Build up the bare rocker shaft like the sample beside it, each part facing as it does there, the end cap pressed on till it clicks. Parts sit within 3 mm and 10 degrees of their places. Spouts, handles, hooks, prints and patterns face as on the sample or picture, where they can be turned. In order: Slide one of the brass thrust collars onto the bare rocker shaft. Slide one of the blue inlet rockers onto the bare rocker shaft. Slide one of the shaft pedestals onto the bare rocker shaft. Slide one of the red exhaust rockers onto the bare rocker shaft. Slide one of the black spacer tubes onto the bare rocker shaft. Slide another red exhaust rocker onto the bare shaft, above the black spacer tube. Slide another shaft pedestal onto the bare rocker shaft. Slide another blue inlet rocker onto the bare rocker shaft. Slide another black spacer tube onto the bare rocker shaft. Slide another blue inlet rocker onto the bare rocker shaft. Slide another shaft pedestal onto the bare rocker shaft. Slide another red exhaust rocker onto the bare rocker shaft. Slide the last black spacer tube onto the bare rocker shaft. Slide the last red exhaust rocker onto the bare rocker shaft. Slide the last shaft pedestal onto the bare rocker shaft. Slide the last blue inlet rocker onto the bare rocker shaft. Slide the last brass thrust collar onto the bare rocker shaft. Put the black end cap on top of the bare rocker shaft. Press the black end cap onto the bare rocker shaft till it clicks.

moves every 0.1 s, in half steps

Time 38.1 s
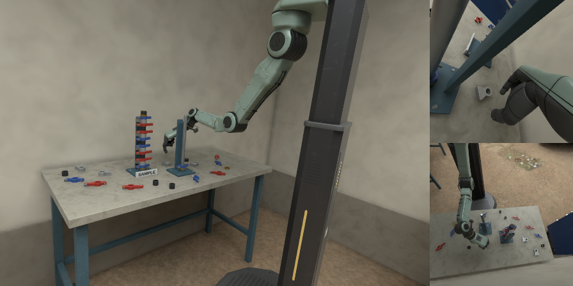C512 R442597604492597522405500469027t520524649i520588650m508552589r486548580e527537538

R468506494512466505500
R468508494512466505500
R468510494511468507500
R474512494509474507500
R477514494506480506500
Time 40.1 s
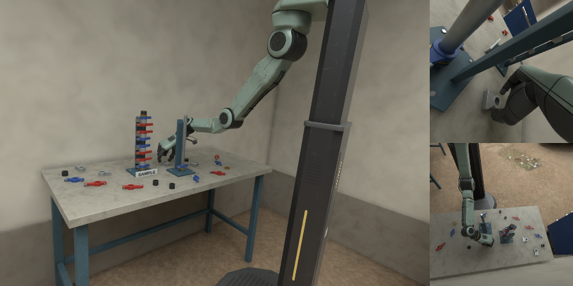C512 R435611597476593528423500436027t520524649i520588650m508552589r486548580e522533541

R502522498500498500500
hold
hold
hold
Rt500504500i500497500
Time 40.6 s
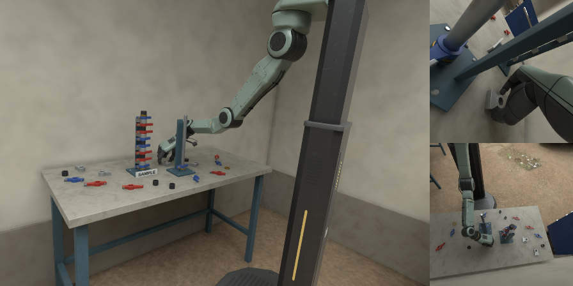C512 R435613597476593528424500435027t520524649i520588650m508552589r486548580e522533541

Rt500506500i500496500
Ri500496500
Rt499505500i500496500
Rt499504500i500496500
Rt499504500i500496500
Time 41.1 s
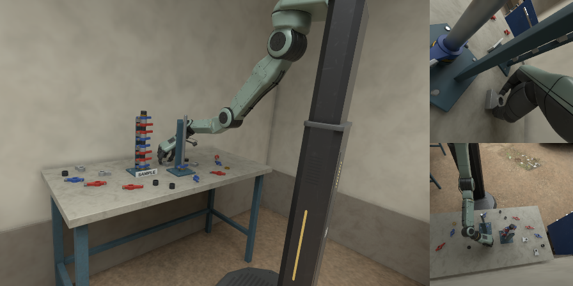C512 R435613597476593528424500435017t519531649i520583650m508552589r486548580e522533541

Rt500500499i500496500
Rt501509498i501491498m500500499r500500499
Rt502520495i503482495m500500496r500500496
Rt503529491i504475491
R500496500t503527491m500500496r500500496
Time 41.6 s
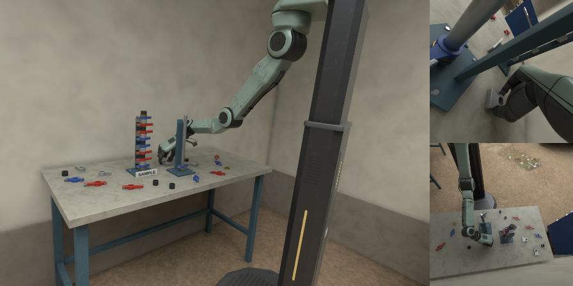C512 R435613597476593528424500435013t520534648i520580650m508552586r486548576e522533541

R500490500t502528491i504474491m500500496r500500497
R500482500t502527491m500500496r500500497
R500474500m500500496r500501497
R500470500
R500474500m500500496r500501497
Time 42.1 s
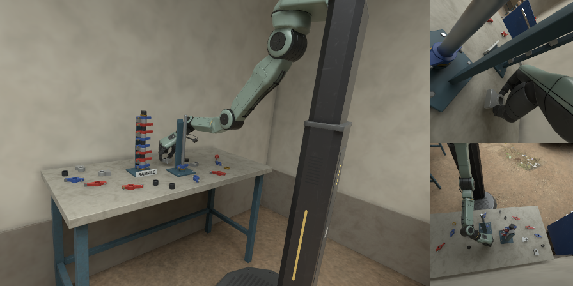C512 R435607597476593528424500435013t520534648i520580650m509553580r486549571e523534540

R500484500
R500494500m500501497r500501497
hold
hold
R508494501500508500500m500501499r500501499
R516488505498518500500
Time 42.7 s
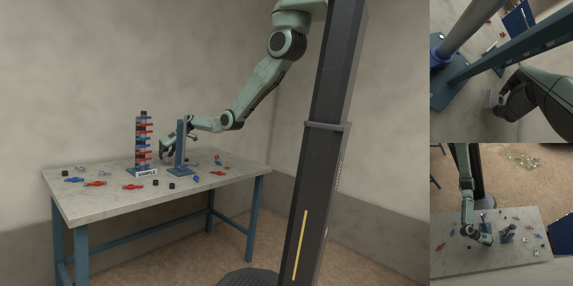C512 R435605597477593529422500437013t520534648i520580650m509554576r486551568e524535539

R526482506496526500500
R533478508496532500500
R535478510496534500500
R535478510496536500500
R537478509496536502500
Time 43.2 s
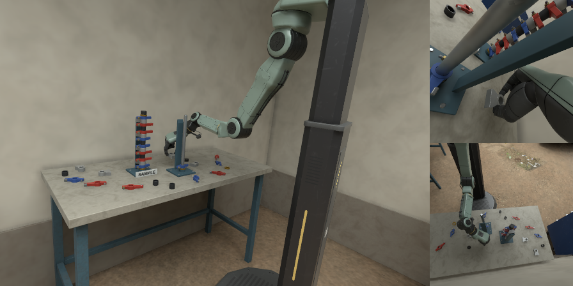C512 R444599599485594531407497463014t520534648i520580650m508554575r486551567e533543530

R537476507496536502500
R536476505496536502500
R538476503496536502500
R540478499496536502500
R540476495496536502500
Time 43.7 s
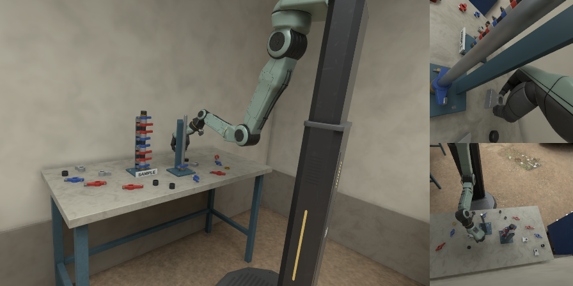C512 R456593600493595530400494498014t520534648i520580650m508554575r486551567e542549520

R541476491498536502500
R543476487498536502500
R543476481498536502500
R545476479498536502500
R544478475498536502500
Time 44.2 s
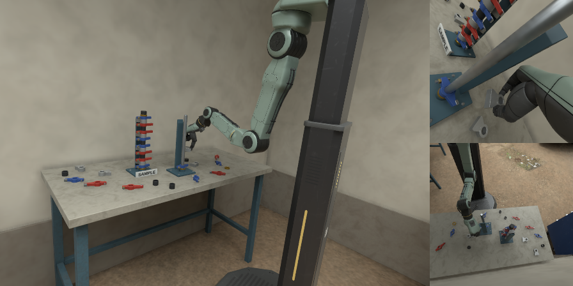C512 R468586596501596529406491532014t520534648i520580650m508554575r486551567e550553509

R544478471500536502500
R548476467500536502500
R548476465500536502500
R545478459500538502500
R543480455500536500500
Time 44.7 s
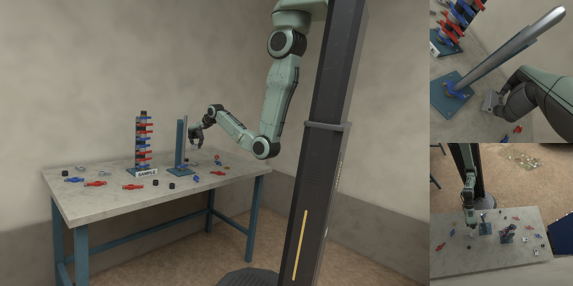C512 R480580587507596528421488560014t520534648i520580650m508554575r486551567e559556496

R535486449500536500500
R524494444500536500500
R507502435502536500500
R491512430502534500500
R471524430502530498500
